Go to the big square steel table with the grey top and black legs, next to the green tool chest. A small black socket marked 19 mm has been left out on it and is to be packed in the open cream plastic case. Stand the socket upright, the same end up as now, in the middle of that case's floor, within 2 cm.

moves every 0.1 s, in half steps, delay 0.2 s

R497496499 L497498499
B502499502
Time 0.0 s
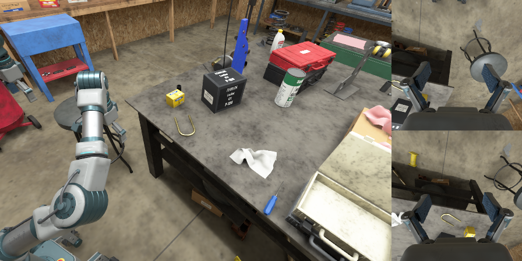C546 R436636369499600500411499546096e443618297 L344629408499600500411500545096e273610396

B509496507
B517492515
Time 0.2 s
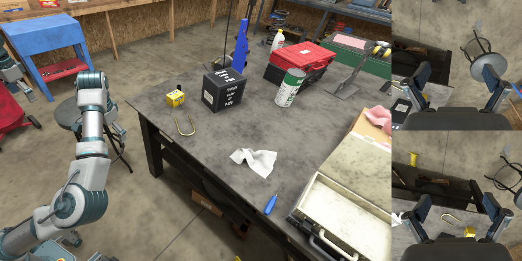C546 R436636369499600500411499546096e443618298 L344629408499600500411500545096e274610397

L502500504 B526489523
B534486530
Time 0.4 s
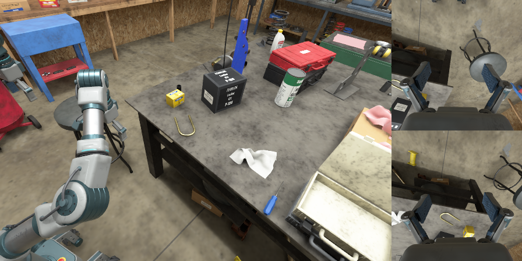C546 R436636372499600500411499545096e444618299 L343629410500600500410500544096e274610397

B542483536
B548480541
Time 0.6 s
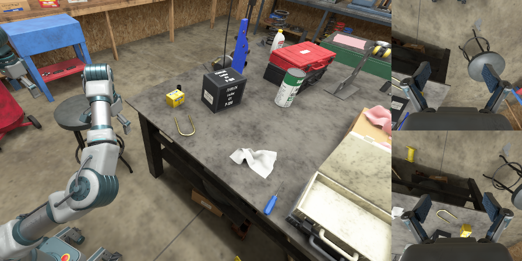C546 R438636381499600500409499541096e448618307 L344629416500600500409500541096e275610399

B554478546
B559477550
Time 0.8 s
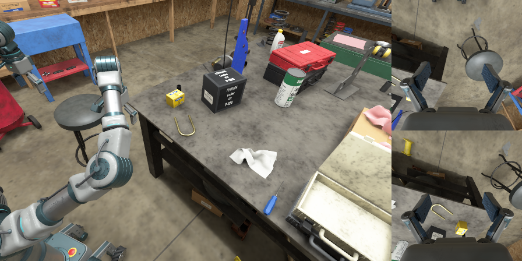C546 R441636395499600500407499536096e454618321 L345629424500600499406500535096e276610403

B562476553
R496498500 B564476555
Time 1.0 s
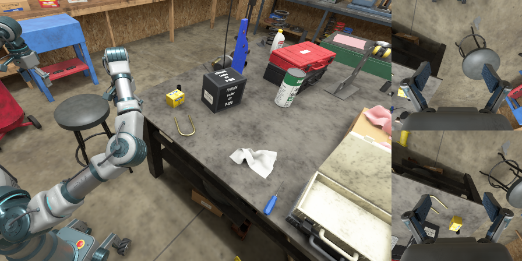C546 R443636412499600500404499529096e461618338 L345629434500600500404500528096e278610408

B565475556
B565475556
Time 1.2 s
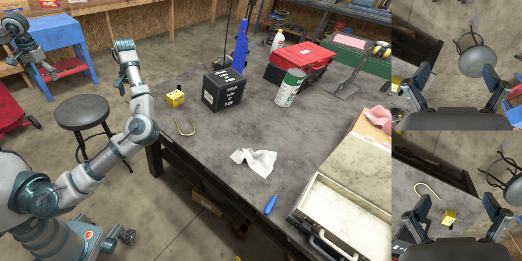C546 R444637437499600500402499519096e470618370 L345629449499600499402499519096e280610418

B563475554
B560477551
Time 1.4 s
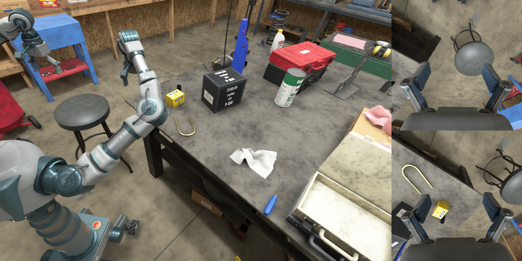C546 R442636457499600500401499511096e474618393 L342629461499600499401500510096e280610424

B556478548
B551480544
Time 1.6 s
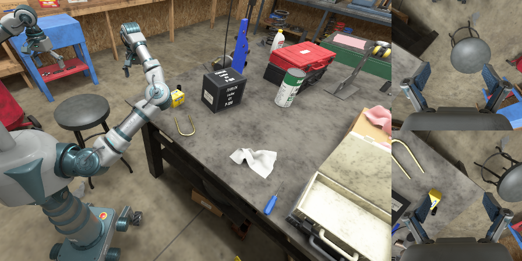C546 R439637476499600499400499503096e476618414 L339629472500600499400500502096e280610431

B544482538
B537485532
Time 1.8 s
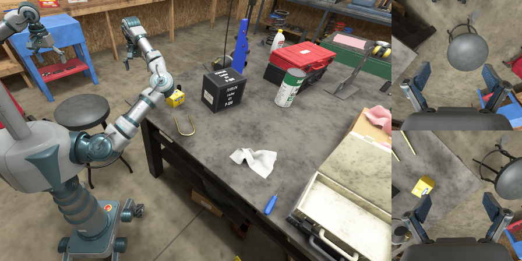C546 R437637489499600499400499498096e476618424 L337629479500600499400500497096e280610433

B529488525
B520491518
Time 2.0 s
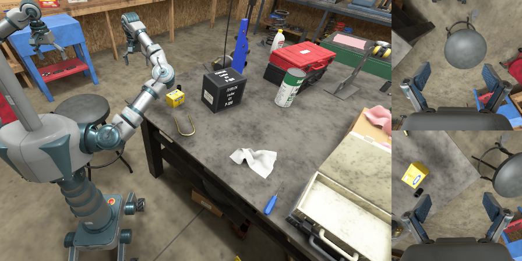C546 R433637502499600499400499492096e476618441 L334629487500600499400500492096e279610438

B511495511
hold
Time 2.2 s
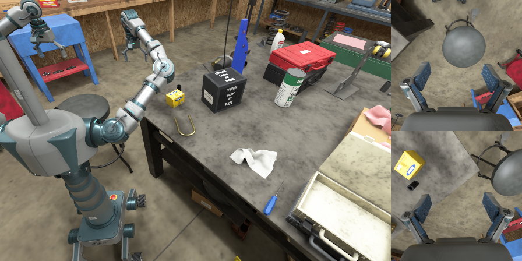C546 R430637510499600499401499489096e475618452 L331629491500600499401500488096e279610441

hold
hold
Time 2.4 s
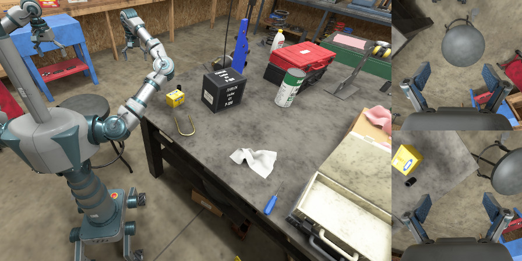C546 R429637512499600499401499488096e475618456 L331629493500600499401500487096e278610442

hold
hold
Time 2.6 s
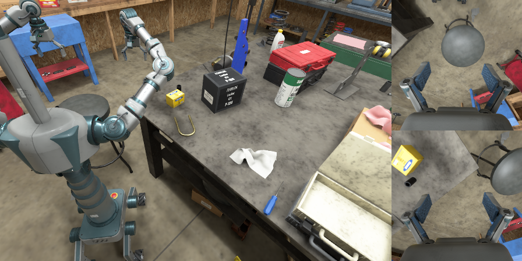C546 R429636511499600500401499488096e474618457 L330629492500600499401500487096e278610442

hold
hold
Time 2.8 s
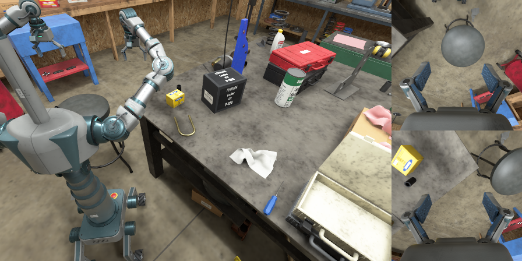C546 R428636512499600500401499488096e475618456 L330629492500600499401500487096e279610442

hold
hold
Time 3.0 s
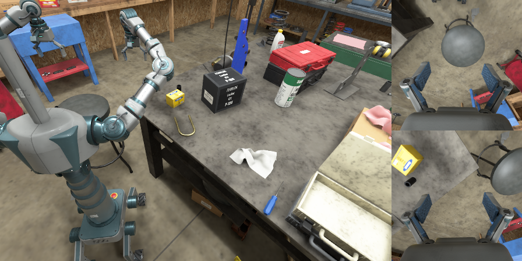C546 R429636512499600499401499488096e475618456 L330629492500600499401500487096e279610443

hold
R520514504502506499476e510500493
R543534510504512500500e527498478
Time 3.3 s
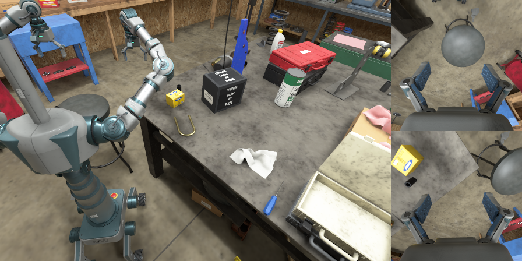C546 R429636512499600500401499488096e475618456 L331629492500600499401500487096e279610443

R564550513508516498500e540508472
R575558517508520498500e542524477
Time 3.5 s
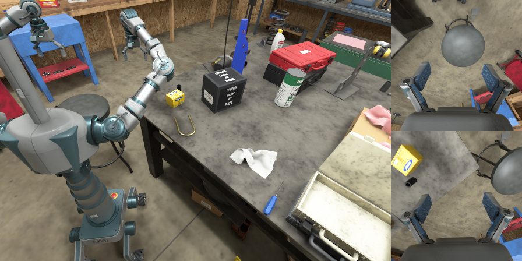C546 R432639513500600500400500491096e478618454 L330629492500600499401500487096e279610443

R581562521508522498500
R582564523510522497500
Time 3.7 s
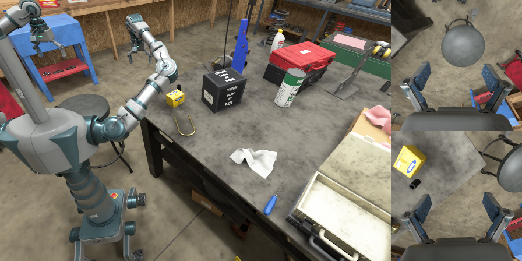C546 R437643514500600503400500495096e481619452 L330629492500600499401500487096e279610443

R584566522510522497500
R581564521510522497500
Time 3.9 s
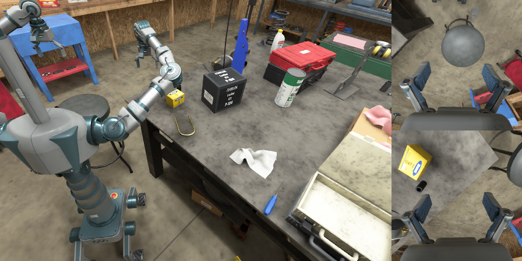C546 R446650517500600505400500504093e486623449 L331629492500600499401500487096e279610443

R581564521510522497500
R582564523510522497500
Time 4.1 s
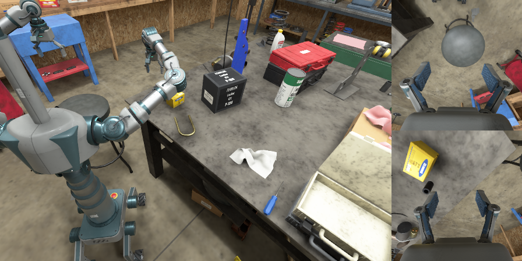C546 R455658520502600508401501512072e491628447 L331629492500600499401500487096e279610443

R581562521510522497500
R576558519510522497500
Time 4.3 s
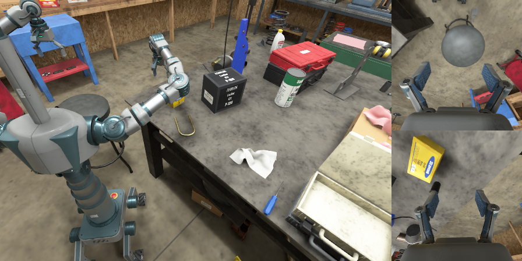C546 R467667523503599512403501522072e496634444 L331629492500600499401500487096e279610443

R566550517510518497500
R551540513507514497500
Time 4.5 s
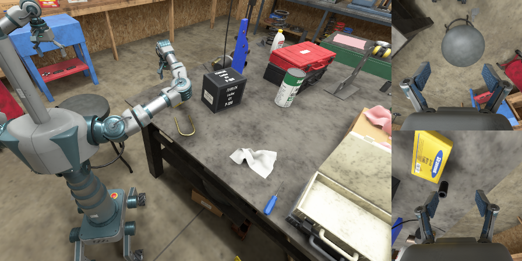C546 R473673525505599514404500528072e497636443 L331629492500600499401500487096e279610443

R528520507504508498500
R507502501502504499500
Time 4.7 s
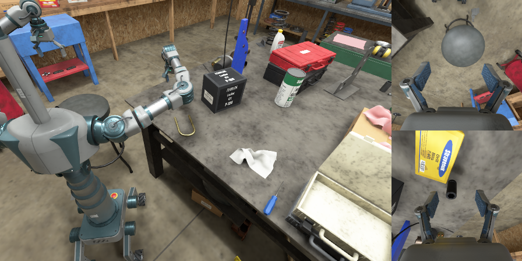C546 R483680528507598517407500536072e499640441 L331629492500600499401500487096e279610443

hold
R496494497
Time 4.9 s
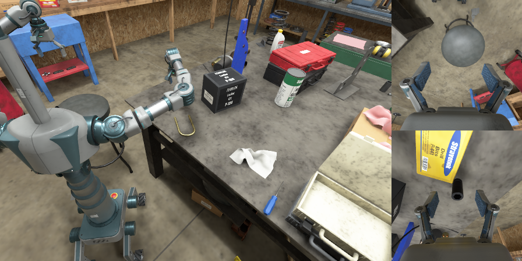C546 R485682529507598518408500539072e499640441 L331629492500600499401500487096e279610443

hold
hold
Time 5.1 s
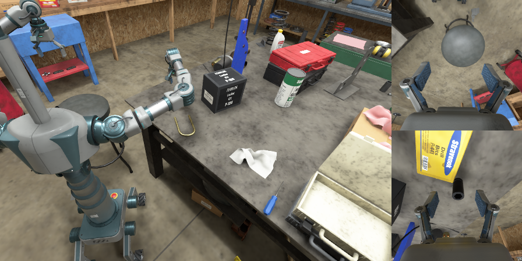C546 R485682529508598518408500539072e499640441 L330629492500600499401500487096e279610443

R496494497
R496492495
hold
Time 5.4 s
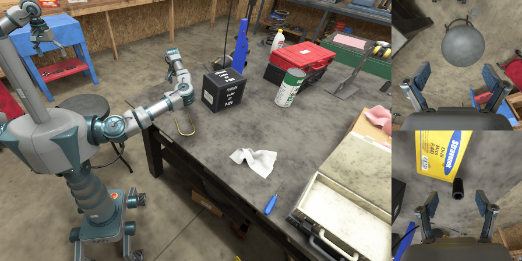C546 R485682529508598518408500539072e499640441 L331629492500600499401500487096e279610443

hold
hold
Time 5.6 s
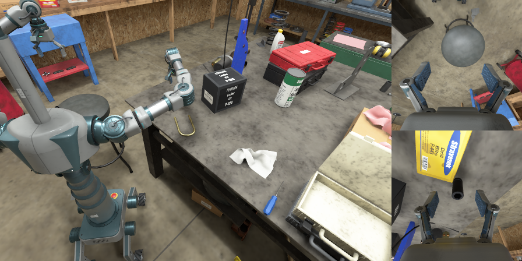C546 R485682529508598518408500539072e499640441 L330629492500600499401500487096e279610443

R504510513500500500488
R509524529
R512534534
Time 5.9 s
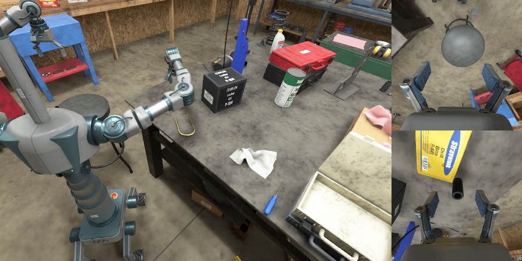C546 R485682529508598518408500539072e499640442 L331629492500600499401500487096e279610443

R513540531
R509542522
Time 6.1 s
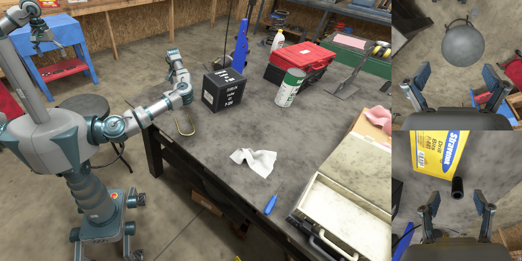C546 R486686533508598518408500539060e497641445 L330629492500600499401500487096e279610443

R503540510502498499500
R501536502
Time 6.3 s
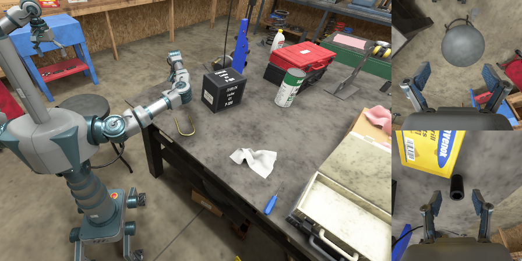C546 R487689536508598518408500539060e496642446 L330629492500600499401500487096e279610443

R499528498502500499460
R498516496500500500460
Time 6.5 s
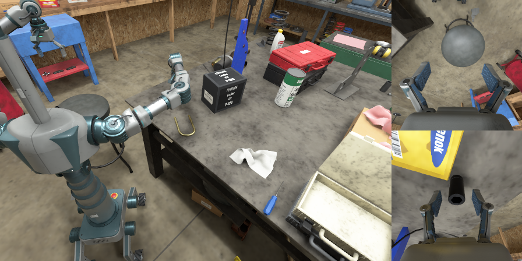C546 R488695538508598518408500539060e495644448 L331629492500600499401500487096e279610443

R498506496500500500460
R496498497500500500460
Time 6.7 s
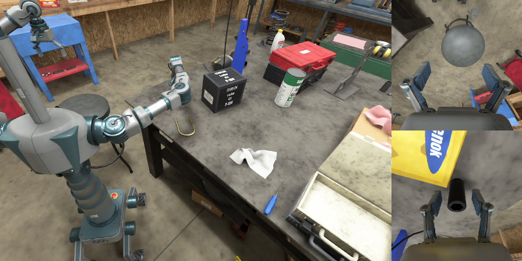C546 R488698538508598518408500539049e496645448 L331629492500600499401500487096e279610443

hold
hold
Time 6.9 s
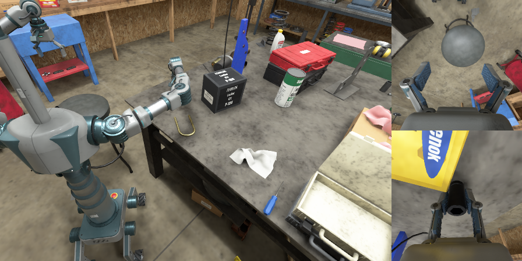C546 R488699538508598518408500539031e496645448 L331629492500600499401500487096e279610443

hold
R499474498e493486503
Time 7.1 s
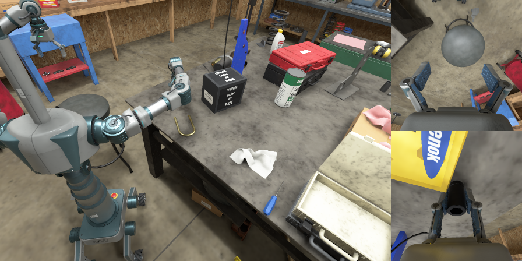C546 R488699538508598518408500539031e495645448 L331629492500600499401500487096e279610443

R498448496
R497422495502502499500
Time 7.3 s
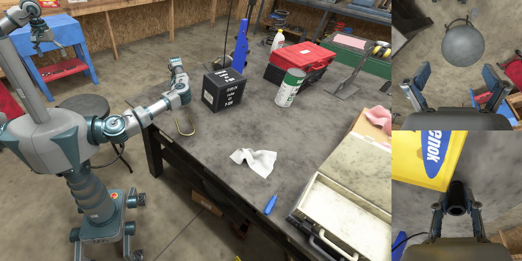C546 R488699538508598518408500539031e495645448 L331629492500600499401500487096e279610443

R495408489502504499500
R489402477500504500500
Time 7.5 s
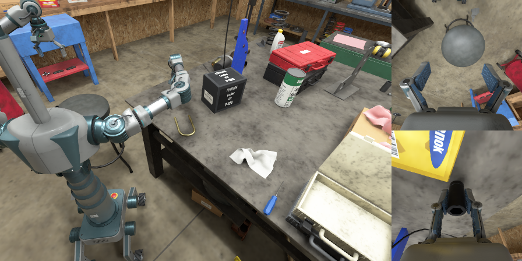C546 R488690538508598518408500539031e495642447 L331629492500600499401500487096e279610442

R484404461500504500500
R478412442500504500500
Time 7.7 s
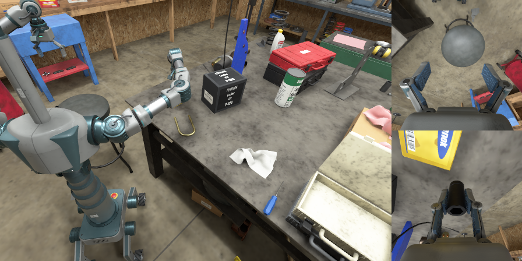C546 R487680536508598518408500540031e495638446 L331629492500600499401500487096e279610442

R475420430500506500500
R474426424
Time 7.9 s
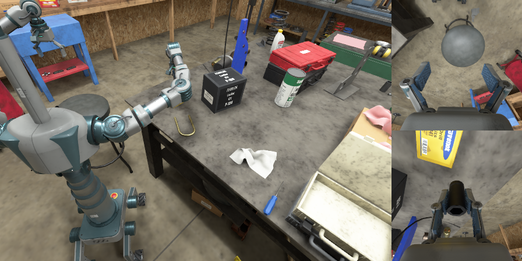C546 R485671530508598519409500542031e497636443 L330629492500600499401500487096e279610442

R472430423498504501500
R472432424498504501500e512484470
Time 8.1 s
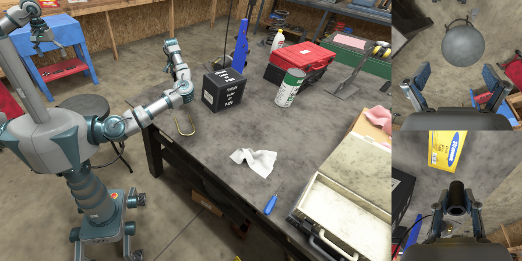C546 R483663522509598519410500543031e500635438 L331629492500600499401500487096e279610443

R472434429498504501500
R477442438498504501500
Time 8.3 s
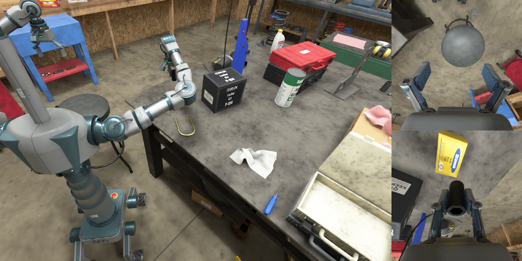C546 R480657514509598519410500544031e502634434 L331629492500600499401500487096e279610443

R480454450498504501500
R488472470
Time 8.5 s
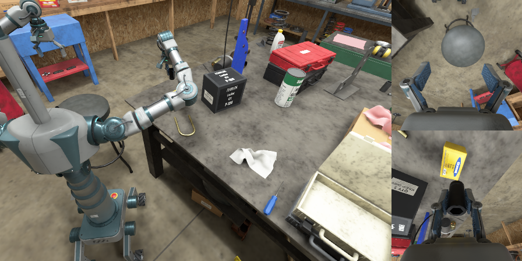C546 R478650507509598519411500546031e503633432 L330629492500600499401500487096e279610443

hold
hold
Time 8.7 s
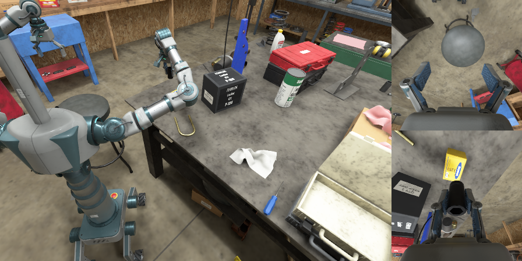C546 R477648504509598518411500547031e503633431 L330629492500600499401500487096e279610443

hold
hold
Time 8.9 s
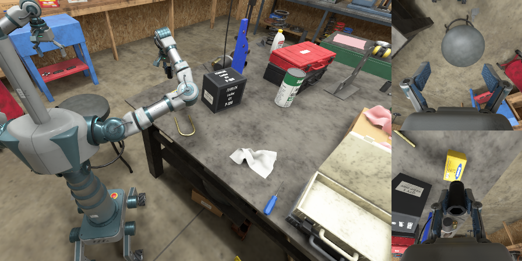C546 R477648504509598518411500547031e503633431 L331629492500600499401500487096e279610443

B497497498
B493492493
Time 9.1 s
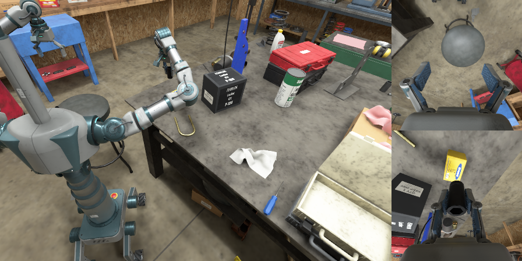C546 R477648504509598518411500547031e503633431 L331629492500600499401500487096e279610443

B487486488
B481481484
